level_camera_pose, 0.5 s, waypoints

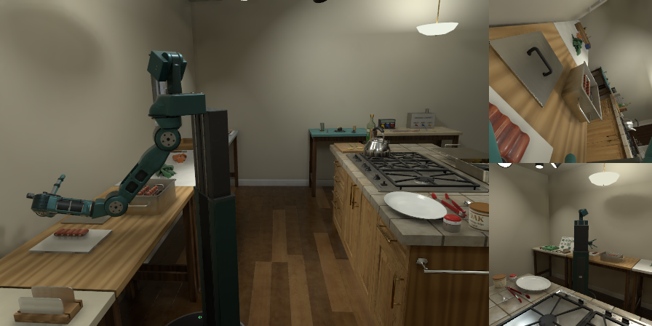R -827 508 1412, 10 17 98, 87 -50 0, 148, tips 0 -107 139, 99 57 134, -93 54 139. Base. Camera 685, -1 24 97, 100 3 0
R293627603510517598587450500148t500500500i500500500m500500500 B500500500

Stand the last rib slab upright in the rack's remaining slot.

R293632603510518598587450501148i500499500m499500499
